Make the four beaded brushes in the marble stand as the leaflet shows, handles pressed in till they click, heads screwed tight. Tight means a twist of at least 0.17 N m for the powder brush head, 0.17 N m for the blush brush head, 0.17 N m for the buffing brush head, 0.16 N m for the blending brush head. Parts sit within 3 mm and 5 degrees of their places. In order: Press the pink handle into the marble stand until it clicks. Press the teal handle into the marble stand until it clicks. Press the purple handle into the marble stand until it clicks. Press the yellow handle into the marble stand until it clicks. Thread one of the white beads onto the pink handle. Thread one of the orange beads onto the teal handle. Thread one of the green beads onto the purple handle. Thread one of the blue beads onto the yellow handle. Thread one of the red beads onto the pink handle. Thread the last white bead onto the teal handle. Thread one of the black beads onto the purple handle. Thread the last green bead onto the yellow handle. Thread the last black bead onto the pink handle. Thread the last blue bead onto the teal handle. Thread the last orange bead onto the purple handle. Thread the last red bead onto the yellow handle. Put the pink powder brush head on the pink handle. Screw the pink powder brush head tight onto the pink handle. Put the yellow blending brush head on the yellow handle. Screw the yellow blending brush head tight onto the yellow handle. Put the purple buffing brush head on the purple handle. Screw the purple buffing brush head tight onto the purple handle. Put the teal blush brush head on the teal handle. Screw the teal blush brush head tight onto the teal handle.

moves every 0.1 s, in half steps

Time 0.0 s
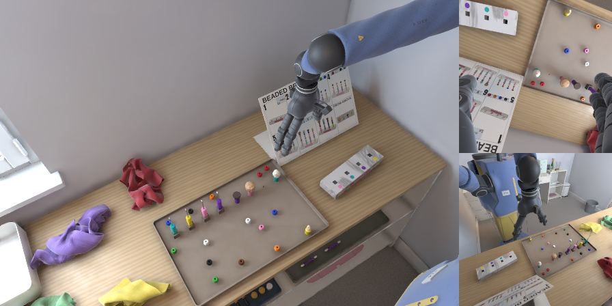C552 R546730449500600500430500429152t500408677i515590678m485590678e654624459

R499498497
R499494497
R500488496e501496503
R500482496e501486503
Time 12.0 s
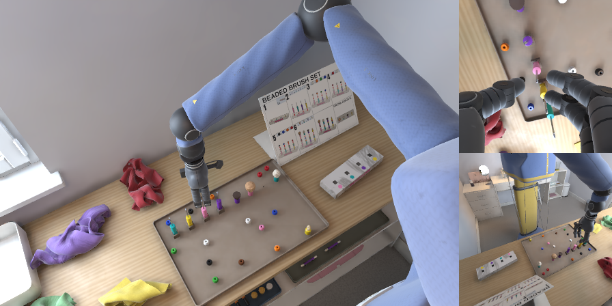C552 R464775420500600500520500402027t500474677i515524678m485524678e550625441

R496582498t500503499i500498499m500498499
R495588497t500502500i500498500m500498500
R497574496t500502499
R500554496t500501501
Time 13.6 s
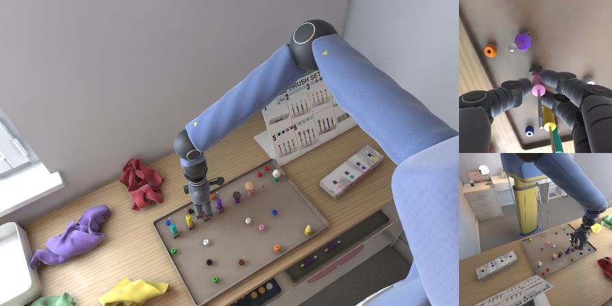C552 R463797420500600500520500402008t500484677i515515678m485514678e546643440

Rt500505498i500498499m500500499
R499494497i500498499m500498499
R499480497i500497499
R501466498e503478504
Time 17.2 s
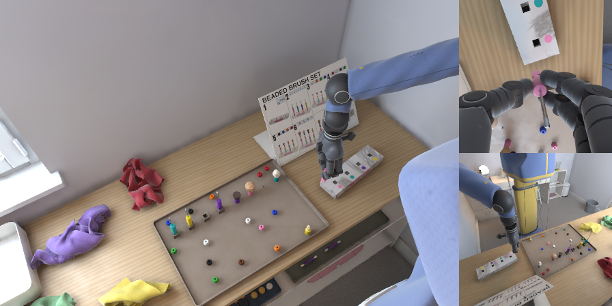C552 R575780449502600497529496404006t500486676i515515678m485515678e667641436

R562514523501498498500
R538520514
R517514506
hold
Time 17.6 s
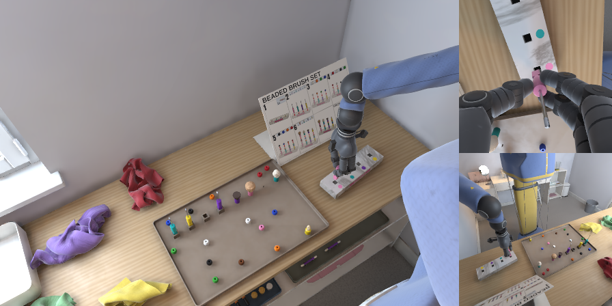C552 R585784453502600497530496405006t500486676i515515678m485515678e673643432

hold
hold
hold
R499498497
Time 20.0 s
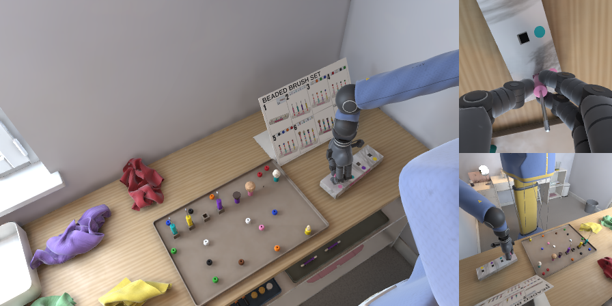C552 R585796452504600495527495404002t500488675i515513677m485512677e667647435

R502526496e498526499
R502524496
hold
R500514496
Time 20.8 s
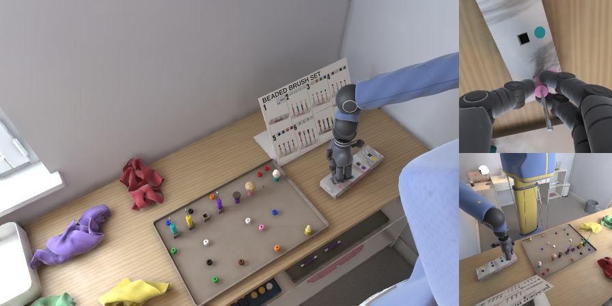C552 R585796452504600495527494404000t500489675i515513677m485511676e669649435

R498490495
hold
hold
R500494496
R500496496t500526485m500481491
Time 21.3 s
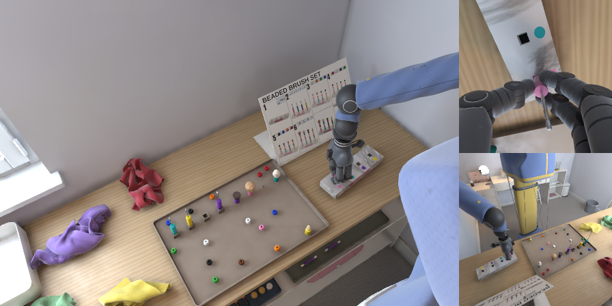C552 R585796452504600496527495404000t500489675i515513677m485511676e669649434

Rt500518490i500485493m500487494
Rt500502498i500497498m500500499
Rt500490502i500506501m500508502
Rt500489502i500507501m500510502
Rt500489502i500508501m500511502
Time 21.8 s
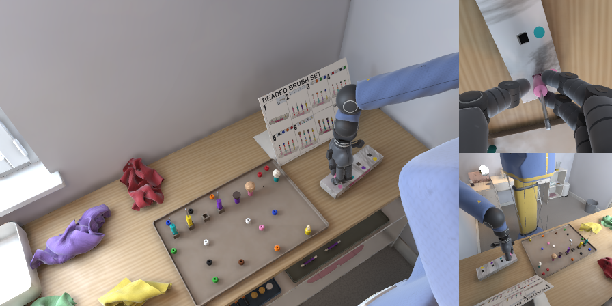C552 R585796452504600495527495404016t500480676i515518678m485518678e669649434

Rt500496500i500506501m500509501
R499498497i500502500m500502500
R498494499t500501500i500499500m500499500
R498468499
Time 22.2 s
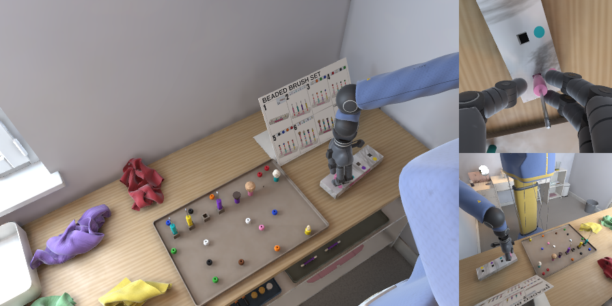C552 R585795452504600495527495404022t500477676i515521678m485522678e669649434

R498436499
R497410501m500499500
R491400500t500496500i500504500m500503500e520470490
R465420490e487472509
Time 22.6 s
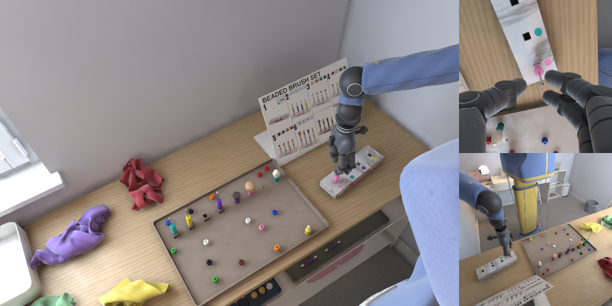C552 R583777453503600496527496404024t500476677i515522678m485522678e674644432

R434450479t500497500
R410476470498502499500
R399490464500502500500
R396496463
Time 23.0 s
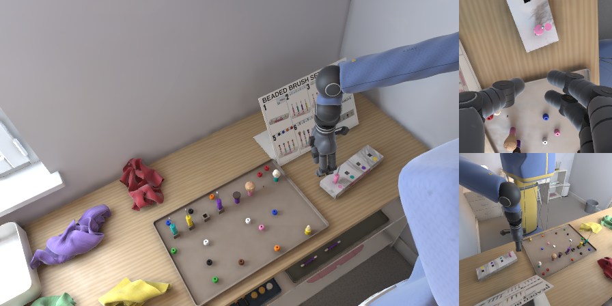C552 R563772446503600496526495403028t500474677i515525678m485524678e661642439

R398496462e406502539
R398496462502502501500e406502534
R397494461e403504531
R397496461e400506527
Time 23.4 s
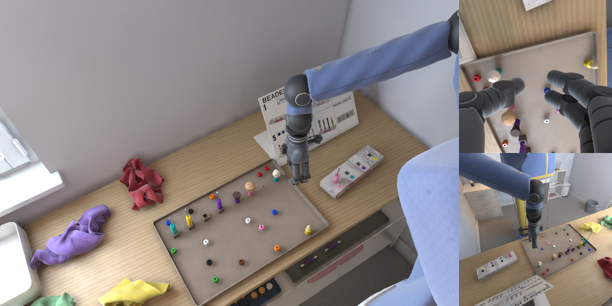C552 R541772439503600497525496403028t500474677i515525678m485524678e639642447

R396494463499502502500e400506523
R396494463501502503500e403510517
R398494464e400508514
R398496462e397508510
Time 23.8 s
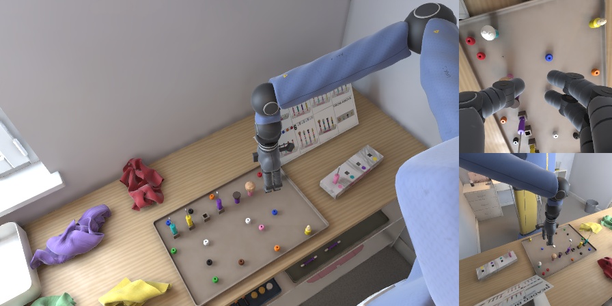C552 R518772431502600497524497403028t500474677i515525678m485524678e616643451

R398496462502502501500e400510505
R397494461e402510501
R397498461501502503500e397510497
R398498462e403512493
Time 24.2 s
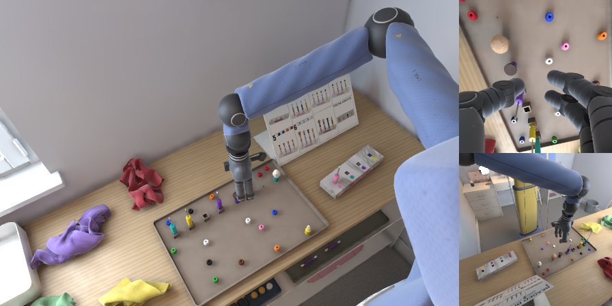C552 R495772423502600498523498403028t500474677i515525678m485524678e592645451

R398492464e405504489
R400496463502502501500
R398496464
R398494464
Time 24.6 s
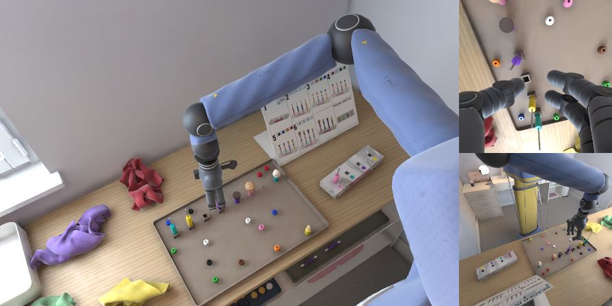C552 R473771416502600498522498402028t500474677i515525678m485524678e570646448

R398496462501502503500
R398496462503502504500e404508469
R398496462e404504464
R400496463
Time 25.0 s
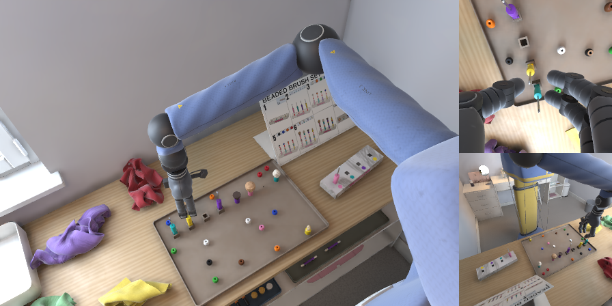C552 R450771408501600499521499402028t500474677i515525678m485524678e548647441

R408500464502502501500
R433508474
R459516484
R482512491
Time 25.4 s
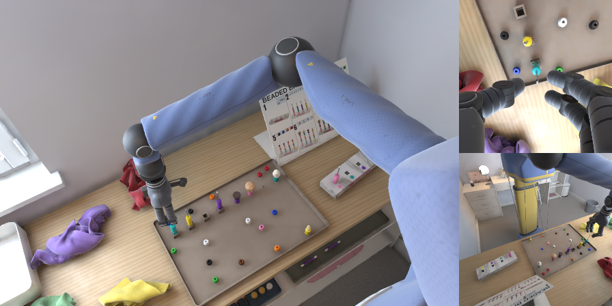C552 R437774404501600500520499402028t500474677i515525678m485524678e534650434

hold
R499498497501500503500
R499498497
R500502496t500501500m500499500
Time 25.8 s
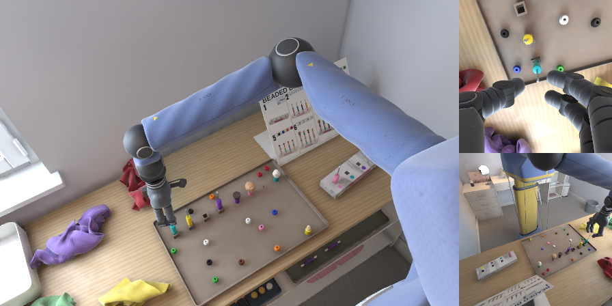C552 R437774404500600500520500402028t500474677i515525678m485524678e533650434

R500526496i500499500
R499554497t500503500i500496500m500497500
R499576497t500503499i500498499m500497499e486546487
R496582498t500502500i500497500m500498500
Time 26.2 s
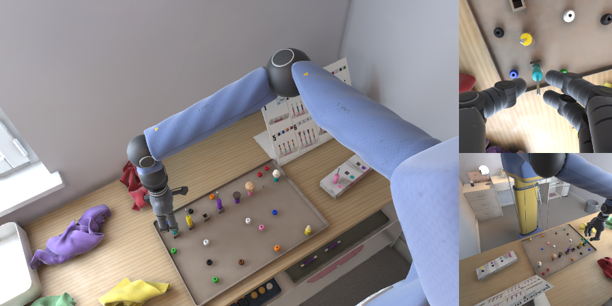C552 R436787404500600500520499402023t500477676i515522678m485521678e532657432

R499572497t500503499m500498499
R501550498t500501500m500499500
R502526496
hold
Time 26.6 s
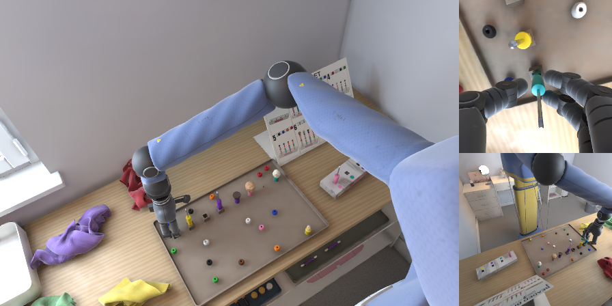C552 R436797404500600500520500402020t500478676i515521678m485520678e530664430

Rm500501500
Rt500503500i500496500m500496500
R501498498t500504500i500495500
Rt500504500i500495500m500495500
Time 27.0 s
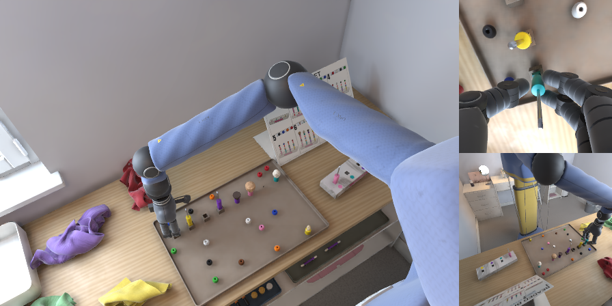C552 R436797404500600500520500402014t500481676i515517678m485517678e531664430

Rt500504500i500495500m500495500
Rt500504500i500495500m500495500
Rt500504500i500498500m500495500
Rt500499500i500500499m500495500
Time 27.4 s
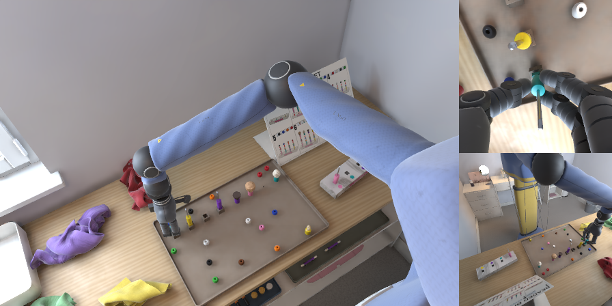C552 R436797404500600500520500402007t500484677i515515679m485513678e531664430

Ri500500499m500495500
Rt500503499i500496499m500499499
Rt500506498i500495499m500498498
R499494497t500505499i500496499m500500499
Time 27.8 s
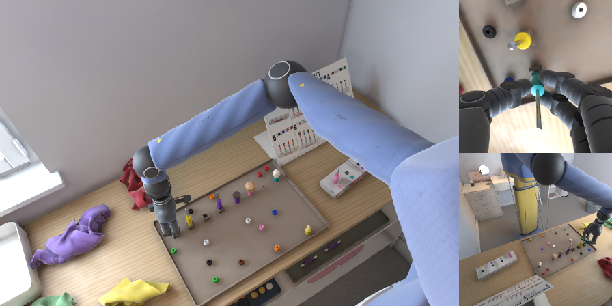C552 R436797404500600500520500402006t500484676i515514678m485511678e531664430

R499482497m500498499
R499466497
R501456498
R501450498
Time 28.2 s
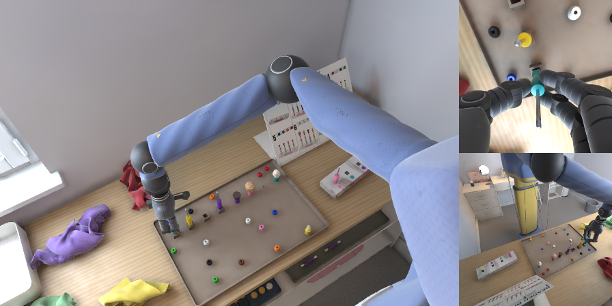C552 R436791404500600500520500402006t500484677i515514678m485511678e532661431

R499452497
R499460497
R499476497
R499488497
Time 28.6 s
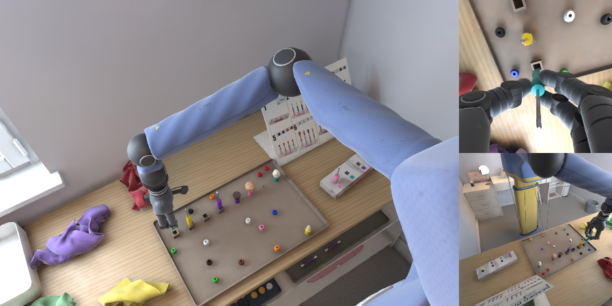C552 R436783404500600500520500402006t500484677i515514678m485511678e533657432

hold
hold
R511470496e502480505
R524444496
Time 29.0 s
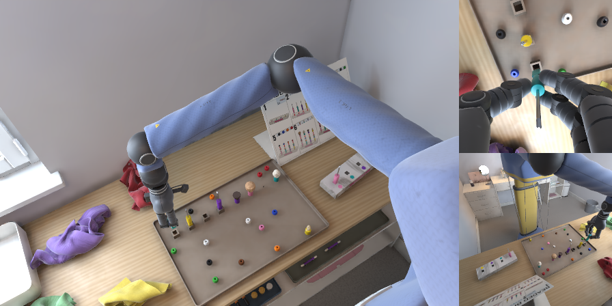C552 R438779404500600500520500402006t500484677i515514678m485511678e533654433

R557444497
R590464497501498498500t500504498i500495498
R609478500t500505498m500497499
R608484501498498499500
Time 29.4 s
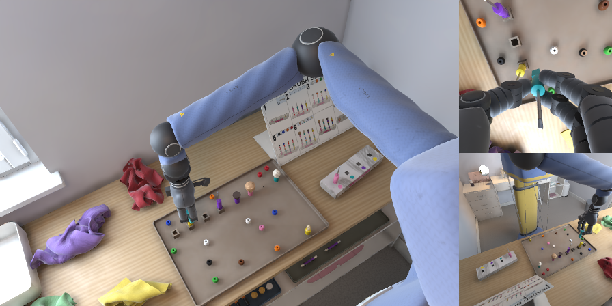C552 R457772404500600501521501402006t500484676i515514678m485511678e548649441

R607486508498498499500e594488535
R607486514e596482531
R606486520499498497500
R607488527t500504499
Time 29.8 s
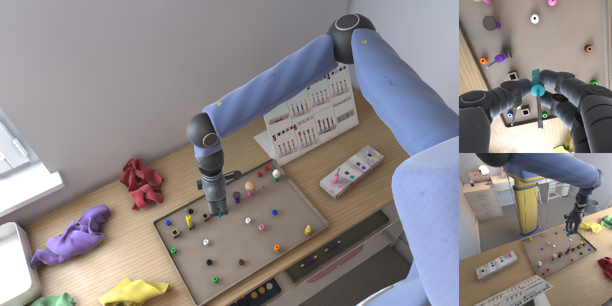C552 R481770408500600500523501403006t500484676i515514678m485511678e570645448

R602486536499498497500
R600486542t500505498
R599486544501498498500e610484511
R597486543t500503499i500496499m500499500e608484506
